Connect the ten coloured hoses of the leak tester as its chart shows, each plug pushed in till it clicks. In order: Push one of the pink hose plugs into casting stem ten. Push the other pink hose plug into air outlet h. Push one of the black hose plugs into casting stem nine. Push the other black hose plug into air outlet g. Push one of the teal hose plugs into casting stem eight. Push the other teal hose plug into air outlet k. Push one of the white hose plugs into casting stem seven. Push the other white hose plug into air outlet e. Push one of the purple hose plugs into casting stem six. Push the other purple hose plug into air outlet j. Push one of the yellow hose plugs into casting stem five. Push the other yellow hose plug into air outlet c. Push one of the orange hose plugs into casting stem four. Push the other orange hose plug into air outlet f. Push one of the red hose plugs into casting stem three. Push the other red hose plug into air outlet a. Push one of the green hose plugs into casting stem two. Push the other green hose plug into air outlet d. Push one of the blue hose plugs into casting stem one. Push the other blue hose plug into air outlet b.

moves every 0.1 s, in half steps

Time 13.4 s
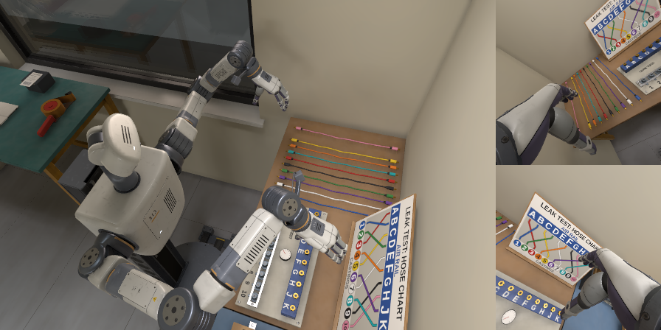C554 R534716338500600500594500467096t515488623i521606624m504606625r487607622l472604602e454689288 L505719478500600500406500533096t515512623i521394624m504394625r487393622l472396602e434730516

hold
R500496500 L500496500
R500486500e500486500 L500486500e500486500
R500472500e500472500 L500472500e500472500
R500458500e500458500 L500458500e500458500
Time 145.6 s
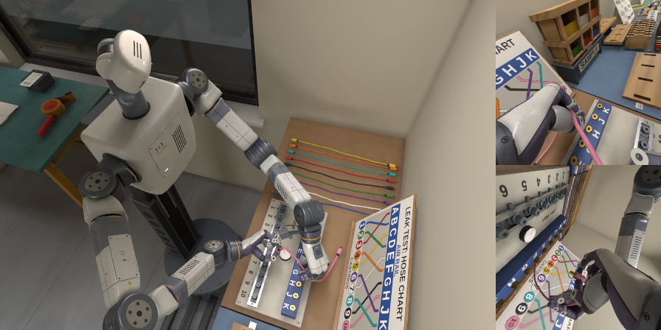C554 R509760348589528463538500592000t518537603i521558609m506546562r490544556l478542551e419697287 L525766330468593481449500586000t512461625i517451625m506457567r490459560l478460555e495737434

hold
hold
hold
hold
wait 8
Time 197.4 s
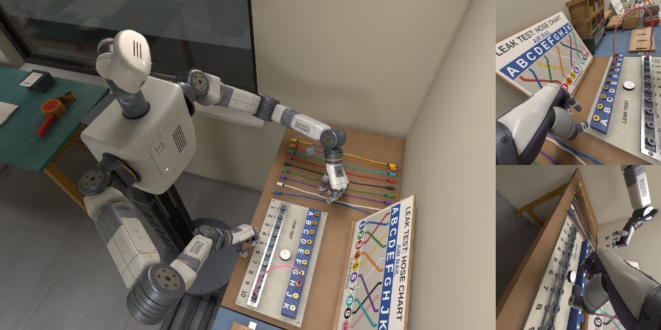C554 R484778361545585472557497582014t517527606i517567607m506544574r490540566l478539559e439678296 L552768403471594483460504591012t515473624i515434626m506457573r490460566l479460559e501735490

R501496514508496499500e500498500
R500492524513494498500
R499488534518492497500e498502499
R497484543521490497500e498504499
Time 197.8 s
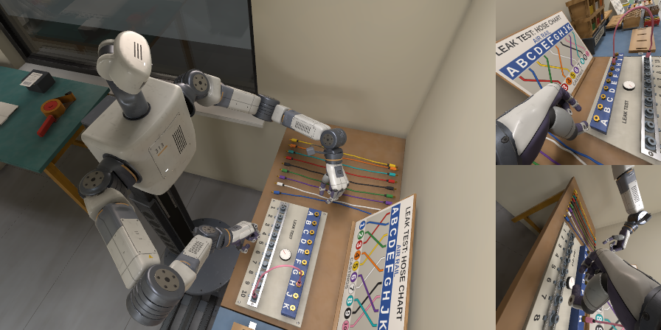C554 R484777365546586480554490584014t517527606i517567608m506544574r490540566l478539559e438679296 L553768403471594483460504591012t515473624i515434626m506457573r490460566l479460559e501735490

R496484547523486499500e497506497
R489484555527484500500e495510496
R485480556530480502500e493510496
R477478560530478505500e492510493 Le500498500
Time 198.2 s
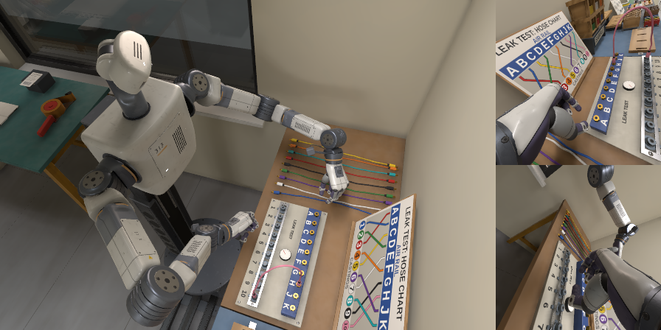C554 R483774376548588501545475586014t517527606i517567607m506544574r490540566l478539559e438680296 L552768403471594483460504591012t515473624i515434626m506457573r490460566l479460559e501735490

R470478559527474508500e490512494
R463480558526472510500e491514492
R457486552522472511500e492514493
R450492544517470515500e490516494 Le500504500
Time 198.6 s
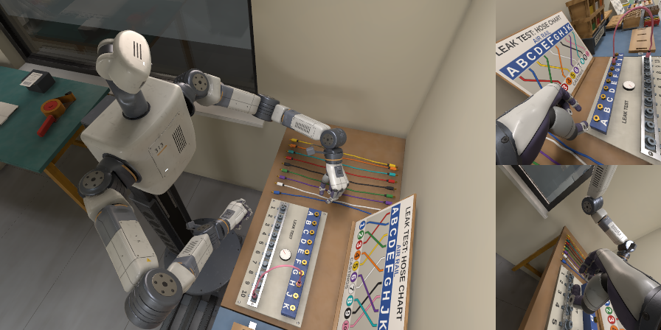C554 R475770388540589524531463587014t517527606i517567607m506544574r490540566l478539559e437682295 L552768403471594483460504591012t515473624i515434626m506457573r490460566l479460559e501735490

R446496535511470518500e488516492 Le498502499
R446502522504470517500e487514491 Le497500497
R447512512498474517500e487514491
R452520500490476518500e488518492 Le500500497
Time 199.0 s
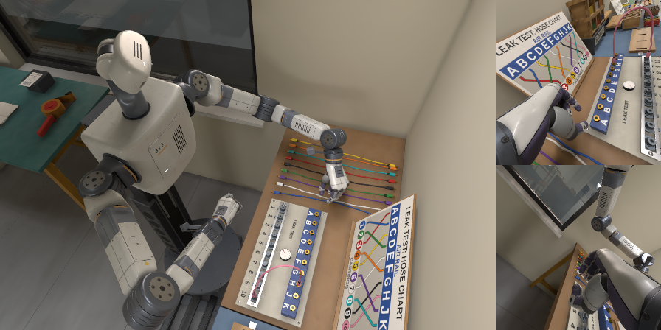C554 R464771394524591533518462591014t517527606i517567608m506544574r490540566l478539559e435684294 L552768403471594483460504591012t515473624i515434626m506457573r490460566l479460559e501736490

R463526491484482515500e487514494
R472530481478488513500e490514494 Le499502502
R483532471475494510500e490510494
R496532462471500506500e491510498
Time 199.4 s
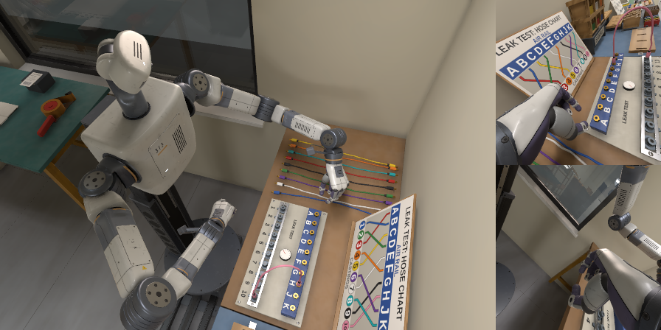C554 R458776390512597522512476596014t517527606i517567607m506544574r490540566l478539559e432687292 L553768403471594483460504591012t515473624i515434626m506457573r490460566l479460559e501736490

R510532458467508501500e491510495
R521530455469512496500e490514496
R533524454471518490500e488514495
R542516452474522487500e488510495
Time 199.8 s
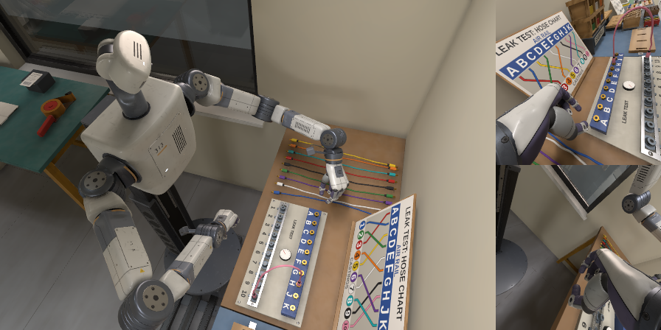C554 R461782380515599501519496598014t517527606i517567608m506544574r490540566l478539559e430689291 L552768403471594483460504591012t515473624i515434626m506457573r490460566l479460559e501736490

R548510454476524484500e488512495
R553502458479526481500e491508495
R551498463484526478500e490512496
R550492467489526477500e493506496
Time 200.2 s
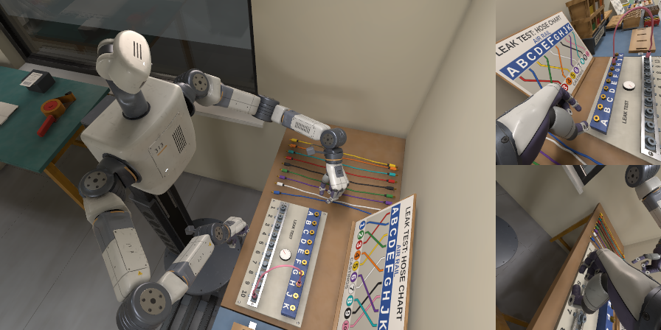C554 R472783371525595484536506593014t517527606i517567607m506544574r490540566l478539559e428691291 L553768403471594483460504591012t515473624i515434626m506457573r490460566l479460559e501736490

R548488470492524479500e493506496
R544484475494522479500e491506495
R538484478496520480500e493506496
R531486482499518483500e494506498
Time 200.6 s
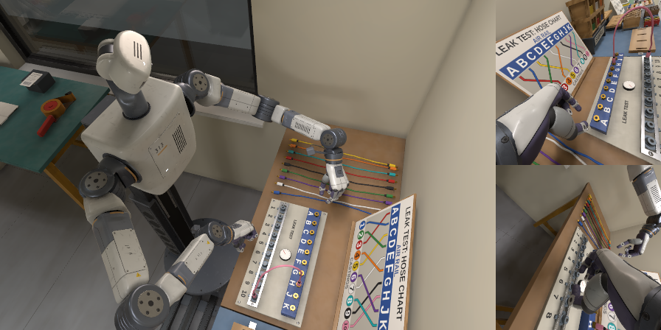C554 R481780365535590476550504586014t517527606i517567608m506544574r490540566l478539559e427692290 L552768403471594483460504591012t515473624i515434626m506457573r490460566l479460559e501736490

R525486487499514486500e496506499
R518490492501508490500e496504499
R512494495501504493500e497504500
R505498497500502497500
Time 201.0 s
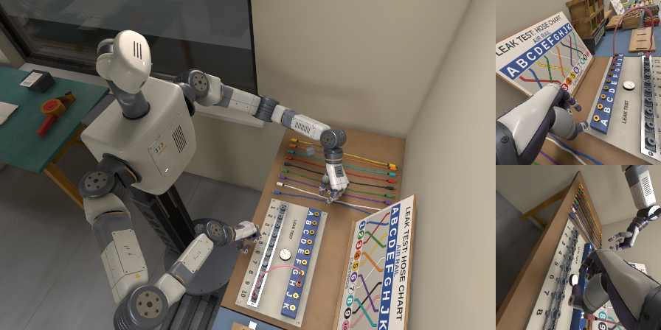C554 R485778363540588473556500583014t517527606i517567607m506544574r490540566l478539559e426692290 L553768403471594483460504591012t515473624i515434626m506457573r490460566l479460559e501736490

R501500498
hold
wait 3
R500500497
hold
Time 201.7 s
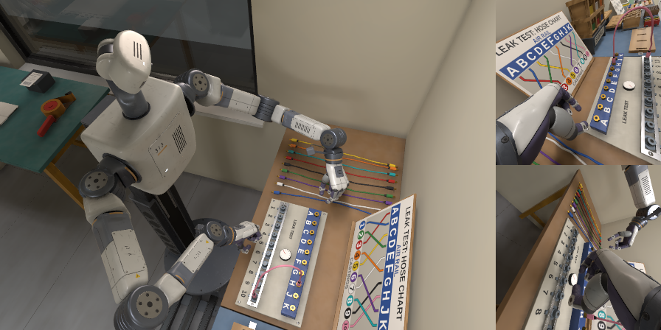C554 R485778363540588473557500582014t517527606i517567608m506544574r490540566l478539559e426692290 L552768403471594483460504591012t515473624i515434626m506457573r490460566l479460559e501736490

hold
hold
R507494525506498511500 L483500549496506489500
R515488553513494522500 L464502599494512479500e449490612
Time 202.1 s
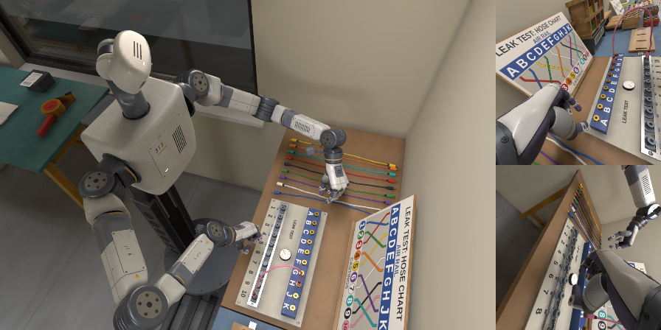C554 R485778364538589474557500582014t517527606i517567607m506544574r490540566l478539559e428692290 L552768405473595483461505592012t515473624i515434626m506457574r490460566l479460559e500736492

R520482574517492529500 L439506633491516471500
R520484577517492529500 L426506629491518468500
R518486564514492526500 L419506610491518468500
R516490551514492523500 L418506590491518468500e414436622
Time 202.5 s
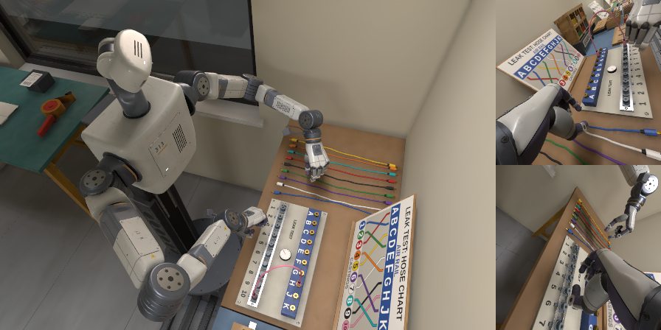C554 R489775379522597486552501586014t517527606i517567607m506544574r490540566l478539559e442682299 L539769430491598480474517595012t515473624i515434626m506457574r490460566l479460559e483730521

R513492543513494519500 L423508576491518471500
R512492540511496518500 L428506570493516475500
R509492538510496516500 L435506565493514478500e410472557
R512492537510494516500 L433508567493514478500e382518532
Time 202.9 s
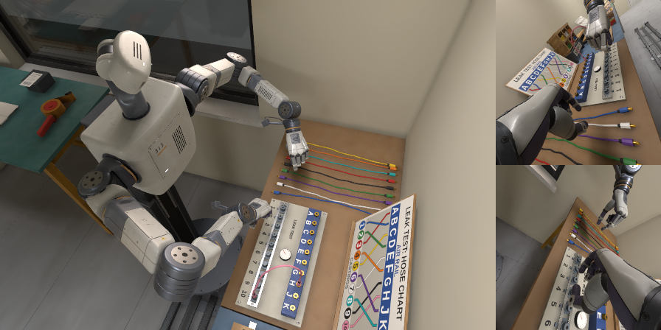C554 R491774387510599494549501587014t517527606i517567607m506544574r490540566l478539559e452674309 L526770443508596474488526596012t515473624i515434626m506457574r490460566l479460559e467718538

R511494539510494516500 L431512570491514476500e362536517
R512494537508496515500 L434510569494514476500e366524510
R509494535508496515500 L440508562494512479500e385514503
R507496525506498511500 L459506544498510485500
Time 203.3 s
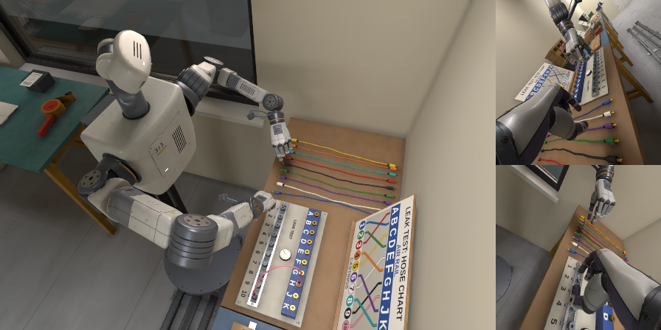C554 R492773394499600500546500589014t517527606i517567607m506544574r490540566l478539559e460663323 L514771456521593469502532595012t515473624i515434626m506457574r490460566l479460559e441724540

R505498512
R503500503502500501500 L496502505
hold
hold
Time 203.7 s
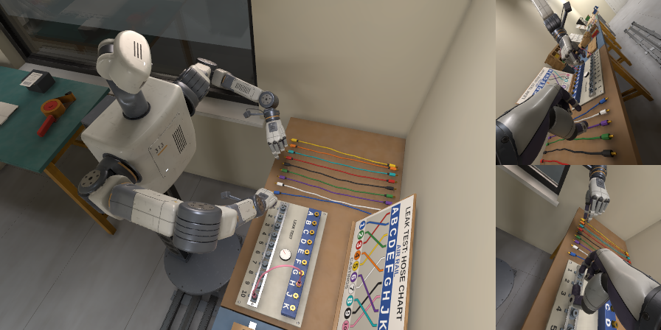C554 R493772396497600502545500589014t517527606i517567607m506544574r490540566l478539559e462661327 L511771459523592468505532595012t515473624i515434626m506457574r490460566l479460559e437724540

hold
R499500502
R499500502 L498502499
R499500502 L498502496
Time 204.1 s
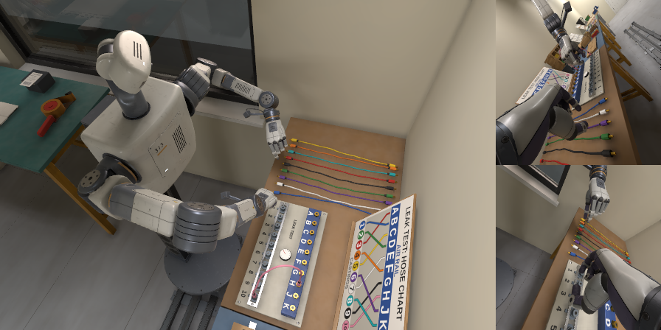C554 R493772396497600501545500589014t517527606i517567607m506544574r490540566l478539559e462661326 L511772459523592468505532595012t515473624i515434626m506457574r490460566l479460559e437724540

hold
hold
hold
B500500501
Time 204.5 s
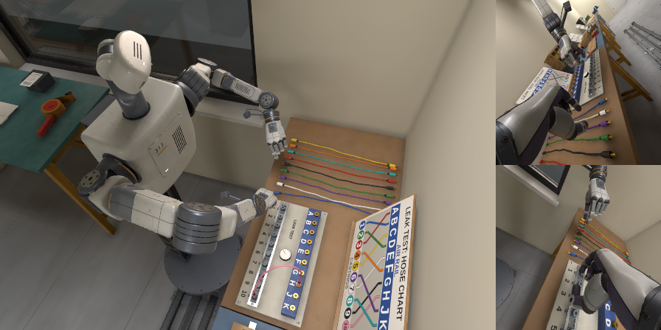C554 R493772396497600501545500589014t517527606i517567607m506544574r490540566l478539559e462661326 L511772458523592468505532595012t515473624i515434626m506457574r490460566l479460559e437724540

B500500508
B500500521
B500500536
B500500550
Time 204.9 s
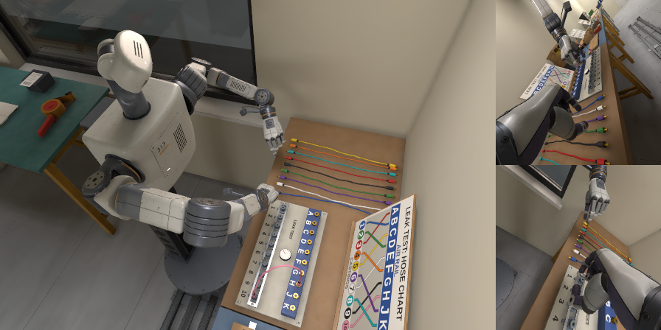C554 R494772403497600501539500592014t517527606i517567607m506544574r490540566l478539559e467661330 L508772466525592470498532595012t515473624i515434626m506457574r490460566l479460559e431724542

B500500561
R499500502 B500500570
B500500575
B500500577
